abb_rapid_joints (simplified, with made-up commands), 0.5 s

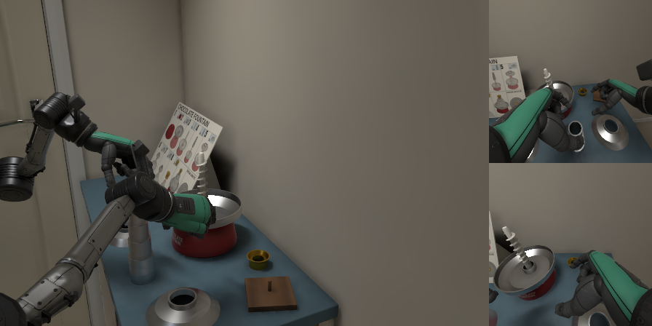R joints 66 55 -64 114 -137 51 -87, 575 -90 157, 18 63 -76, 96 -27 1, 54, tips 15 0 124, 15 94 126, 6 44 74, -10 40 66, -21 39 59. L joints 51 24 -39 127 30 -95 78, 485 -1 227, 11 -51 -85, -98 -18 -1, 41, tips 15 -8 125, 15 -85 126, 6 -44 74, -10 -40 66, -22 -39 59. Torso joints 222. Base. Camera 302 -835 567, 45 83 -33, 88 -48 0
T_ROB_R: MoveAbsJ [66.3,54.6,-63.7,114.0,-136.7,51.0,-87.1], v10, fine, tool0;
T_ROB_R: g_MoveTo 53.9;
T_ROB_R: Set_thumb [14.8,-0.1,124.4];
T_ROB_R: Set_index [14.8,93.8,125.8];
T_ROB_R: Set_middle [6.4,43.7,73.9];
T_ROB_R: Set_ring [-9.7,39.9,65.9];
T_ROB_R: Set_little [-21.1,38.7,59.2];
T_ROB_L: MoveAbsJ [51.3,23.9,-38.5,126.6,29.6,-95.0,78.2], v10, fine, tool0;
T_ROB_L: g_MoveTo 41.1;
T_ROB_L: Set_thumb [15.0,-8.4,124.6];
T_ROB_L: Set_index [14.9,-85.3,125.6];
T_ROB_L: Set_middle [6.3,-43.6,74.0];
T_ROB_L: Set_ring [-10.1,-40.0,65.8];
T_ROB_L: Set_little [-21.6,-39.4,59.4];
Set_torso [221.6];
Set_base [0.0,0.0,0.0];

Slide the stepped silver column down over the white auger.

T_ROB_R: MoveAbsJ [53.1,70.3,-64.7,117.3,-138.0,28.3,-88.5], v300, fine, tool0;
T_ROB_R: g_MoveTo 53.8;
T_ROB_R: Set_thumb [14.8,0.0,124.4];
T_ROB_R: Set_index [14.8,94.0,125.7];
T_ROB_R: Set_middle [6.4,43.9,73.4];
T_ROB_R: Set_ring [-9.7,39.9,66.1];
T_ROB_R: Set_little [-20.9,38.7,59.2];
T_ROB_L: MoveAbsJ [49.8,24.3,-39.3,126.5,28.6,-93.2,77.9], v30, fine, tool0;
T_ROB_L: Set_thumb [15.0,-8.3,124.5];
T_ROB_L: Set_index [15.4,-85.2,125.6];
T_ROB_L: Set_middle [6.3,-43.9,73.3];
T_ROB_L: Set_ring [-10.1,-40.2,65.1];
T_ROB_L: Set_little [-21.1,-39.4,58.8];
Set_base [-0.2,0.0,0.0];
